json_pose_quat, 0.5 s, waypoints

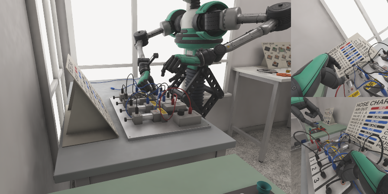R 356 240 62, -42 50 -76, 76 65 1, 0, tips 16 43 122, 17 54 124, 6 43 69, -10 41 61, -21 39 55. L 372 435 191, 57 -16 -81, -81 7 -59, 15, tips 15 -26 124, 15 -68 125, 6 -44 74, -10 -40 66, -21 -39 59. Base. Camera 697 1173 365, -28 -91 -31, -95 30 0
{"right": {"position": [0.356, 0.240, 0.062], "rotation": [0.313, -0.391, -0.852, -0.149], "gripper": 0.000, "thumb": [0.016, 0.043, 0.122], "index": [0.017, 0.054, 0.124], "middle": [0.006, 0.043, 0.069], "ring": [-0.010, 0.041, 0.061], "little": [-0.021, 0.039, 0.055]}, "left": {"position": [0.372, 0.435, 0.191], "rotation": [0.170, -0.630, 0.711, -0.261], "gripper": 0.015, "thumb": [0.015, -0.026, 0.124], "index": [0.015, -0.068, 0.125], "middle": [0.006, -0.044, 0.074], "ring": [-0.010, -0.040, 0.066], "little": [-0.021, -0.039, 0.059]}, "base": [0.000, 0.000, 0.000]}

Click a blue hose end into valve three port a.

{"right": {"position": [0.354, 0.241, 0.060], "rotation": [0.315, -0.390, -0.853, -0.146], "gripper": 0.006, "thumb": [0.014, 0.029, 0.125], "index": [0.015, 0.065, 0.125], "middle": [0.006, 0.043, 0.075], "ring": [-0.010, 0.040, 0.066], "little": [-0.021, 0.039, 0.060]}, "left": {"position": [0.372, 0.436, 0.191], "gripper": 0.014, "index": [0.015, -0.067, 0.125]}}
